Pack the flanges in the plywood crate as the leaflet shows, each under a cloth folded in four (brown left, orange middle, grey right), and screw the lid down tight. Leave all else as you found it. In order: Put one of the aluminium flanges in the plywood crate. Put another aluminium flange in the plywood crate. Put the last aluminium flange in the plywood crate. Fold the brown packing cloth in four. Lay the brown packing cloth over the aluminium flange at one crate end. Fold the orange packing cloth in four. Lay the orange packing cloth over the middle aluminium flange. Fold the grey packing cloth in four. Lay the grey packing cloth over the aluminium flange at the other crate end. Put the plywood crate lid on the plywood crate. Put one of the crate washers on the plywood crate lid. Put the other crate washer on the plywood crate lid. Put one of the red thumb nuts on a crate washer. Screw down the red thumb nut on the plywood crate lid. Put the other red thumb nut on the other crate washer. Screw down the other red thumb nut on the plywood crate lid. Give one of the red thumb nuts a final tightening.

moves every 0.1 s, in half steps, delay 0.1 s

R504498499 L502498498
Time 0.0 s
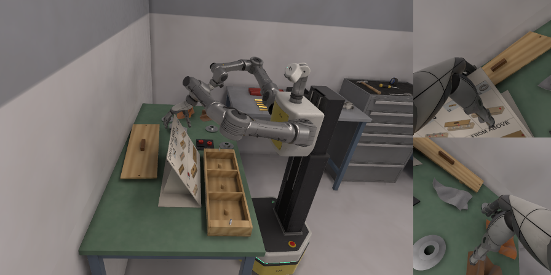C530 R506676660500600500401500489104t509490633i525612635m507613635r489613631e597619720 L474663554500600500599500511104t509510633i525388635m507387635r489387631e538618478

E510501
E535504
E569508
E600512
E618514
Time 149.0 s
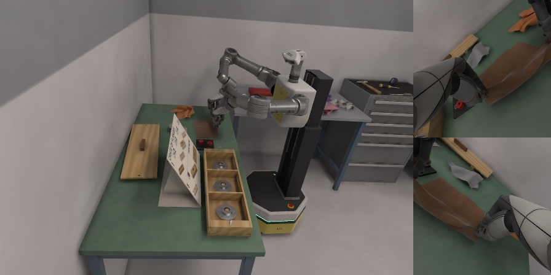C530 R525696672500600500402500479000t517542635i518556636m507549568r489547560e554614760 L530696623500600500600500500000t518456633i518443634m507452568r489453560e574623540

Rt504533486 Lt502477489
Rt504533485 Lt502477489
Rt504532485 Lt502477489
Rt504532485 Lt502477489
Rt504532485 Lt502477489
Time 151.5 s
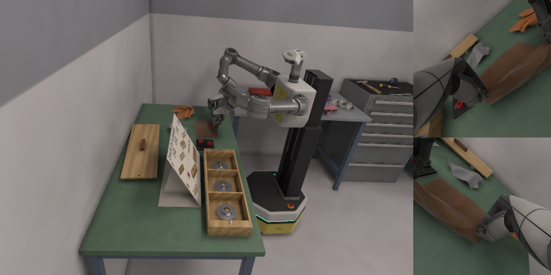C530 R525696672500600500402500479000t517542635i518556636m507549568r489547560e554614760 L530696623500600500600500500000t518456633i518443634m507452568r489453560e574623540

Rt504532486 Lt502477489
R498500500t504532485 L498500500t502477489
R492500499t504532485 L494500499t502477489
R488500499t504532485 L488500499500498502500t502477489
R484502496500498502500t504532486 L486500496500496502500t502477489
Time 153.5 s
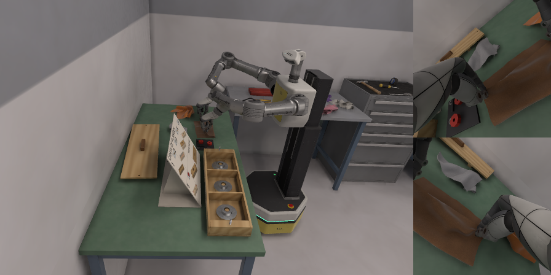C530 R505706669500600500402500478000t517542635i518556636m507549568r489547560e548622753 L512706619500600500600500509000t518456633i518442634m507452568r489453560e569631544

R480514498t504532485 L484514496t502476489
R486512496t504532485 L488514497500498500500t502476489
R492512497t504532486 L494512499t502477489
R498510500t504532486 L498510500t502477489
R502508500t504532486 L502506500t502476489
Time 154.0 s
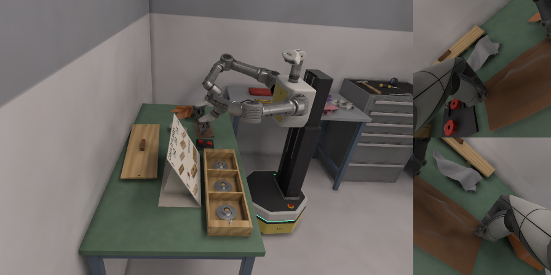C530 R500710668500600500402500479000t517542635i518556636m507549568r489547560e547625752 L508710619500600500599500510000t518456633i518442634m507452568r489453560e568633545

Rt504532485 Lt502476489
Rt504532485 Lt502476489
R502498500t504532485 Lt502477489
Rt504532486 Lt502477489
Rt504532486 L502500500t502476489
R502502500t504532486 L502504500t502476489
R502506500t504532485 L502506500t502476489
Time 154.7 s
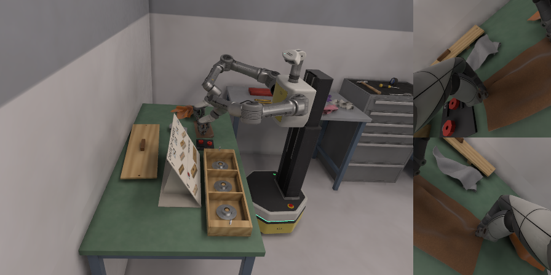C530 R500711668500600500402500479000t517542635i518556636m507549568r489547560e547626752 L508711619500600500599500510000t518456633i518442634m507452568r489453560e568634545

Rt504532485 Lt502477489
Rt504532485 L502500500t502477489
Rt504532486 Lt502476489
Rt504532486 Lt502476489
Rt504531486i506470485 Lt502477490i504521490
R500498500t502520491i503481491m500499503r500498503 L498498500t501487494i503512494m500500502r500501503
R498498500t500501497i500503499m500498508r500499505 Lt499503500i500497500m500501505r500501505
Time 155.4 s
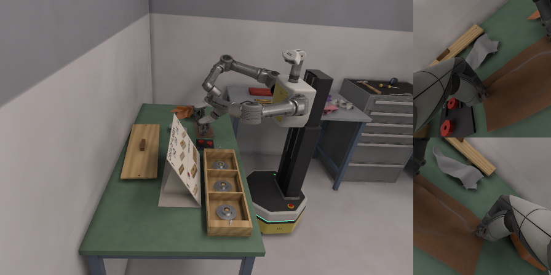C530 R500711668500600500402500479000t517542635i518556636m507549568r489547560e547626751 L508712619500600500599500510000t518456633i518442634m507452568r489453560e568634545

R498498500t498489499i498515500m500500509r500497509 L498498500t498514501i498487501m500501510r500504508
R498498498t498486500i497516499m500500507r500499506 L498498500t497516502i497486502m500501506r500503508
R498498498t498487501m500500505r500499505 L498498500m500500503r500501505
R496498500t499495500i499505500r500499503 L498498500t499505501i499496501m500500502r500500503
R496498500i499500500r500499502 L496498500m500501503
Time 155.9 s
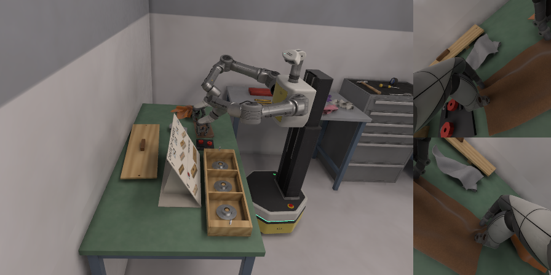C530 R499711668500600500402500478014t515529634i517572635m507547579r489544570e547626751 L507712619500600500599500510015t515471634i516428636m507453576r489457570e567635545

R498498500t500501500i500499500 L496498500t500499500i500501500m500500502
R498500500i500499500 L498500500m500500502
R498500500 L498500500
R498500500 L498500500
R498498500 L498500500
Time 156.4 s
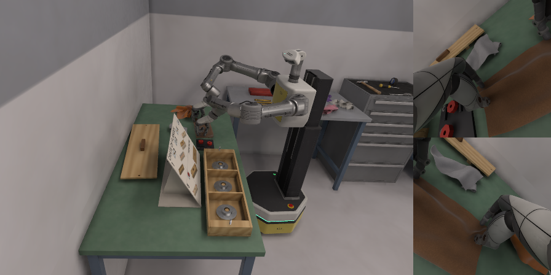C530 R498712668500600500402500479014t515530634i516572635m507547580r489543571e546627751 L506712619500600500599500510014t515471635i516428636m507454580r489457571e567635546

hold
R500498500
Lt500499499i499500499
hold
L502498500
R502490500 L502490500i500499500
R502482500 L502482500
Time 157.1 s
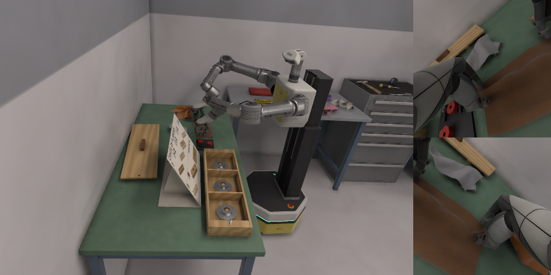C530 R497712668500600500402500479014t515530634i516572635m507547580r489543571e546626751 L505712619500600500599500510013t515470634i516429635m507453580r489457571e567635546

R504472500 L502472500t500495499i501505499m500500499r500500499
R504466498 L502466500t501490498i502510498m500500497r500500497
R502464498 L502464500t500500501i500499500m500500501r500499500
R502466500 L502466500t499505501i499495501r500500501
R502472500 L502472500
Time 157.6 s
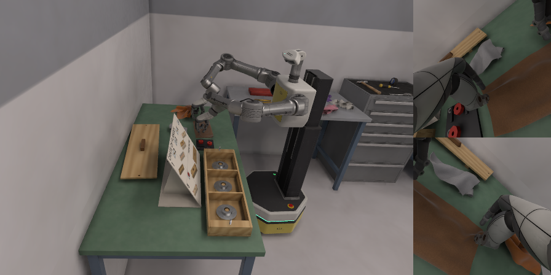C530 R497704667499600499402499479013t515530634i516572635m507547580r489543571e548622752 L505704619500600500599500510007t516465633i517433634m507453579r489456570e568630545

R502480500 L502478500
hold
R502496500
hold
hold
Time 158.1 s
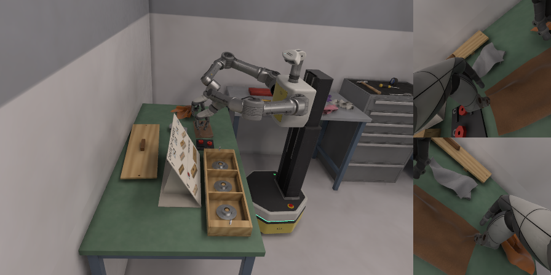C530 R497701667500600500402500479013t515530634i516572635m507547580r489543571e548621752 L505701619500600500599500510014t515470634i516429635m507453581r489457571e569629545

R502494504t500499500i500501500 L502496502500496500500t500503500i500497500
R501490510500502500500 L504496504500490500500t499506500i500493500
R500484518 L503494508500484500500t499506500
R502480522500502500500 L505494513500480500500
R501476528500504500500 L504492515500474500500
R500472532 L506492515500470500500
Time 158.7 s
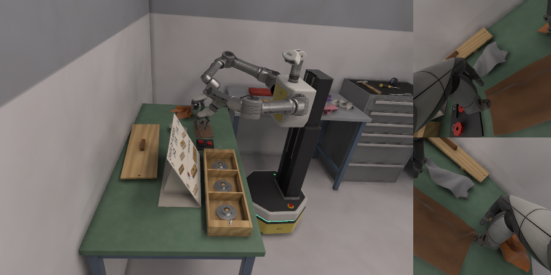C530 R497697671500600500402500480015t515529634i516573635m507547580r489543571e551619756 L506700620500600500597500524023t514477634i517422635m507453581r489457571e566628550

R498470534502504500500 L506492517498468500500
R498470536502506500500 L504492517498468500500
R500470536 L504492517500468500500
R500470534500504500500 L506492517500468500500
R500470534500504500500 L506492517498468500500
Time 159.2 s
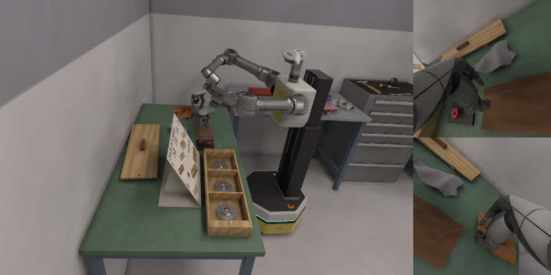C530 R496690681499600500401499484015t515529634i516573635m507547580r489543571e556615763 L507698625500600500586500551023t514477634i517422635m507453581r489457571e560628560

R500470534500504498500 L506492517498466500500
R498470534500504498500 L506492515500466500500
R498472534500506500500 L504492515500468500500
R498474534502506500500 L504492515498470500500
R496478536502506500500 L506494517498468500500e487496545
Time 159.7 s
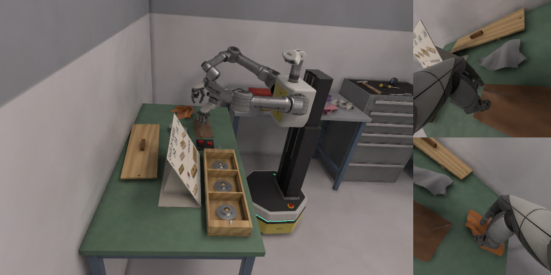C530 R495683691500600500401500489015t515529634i516573635m507547580r489543571e561612770 L508696629500600500566500575023t514477634i517422635m507453581r489457571e556628571

R494482538500506500500 L506498519500468500500e488486549
R492486539500506500500 L504502521500468500500e488486557
R492488539500508500500 L504504523500468500500e490486557
R492492539500508500500 L504506523500468500500e492488555
R489492541500506500500 L504508523500468500500e492494557
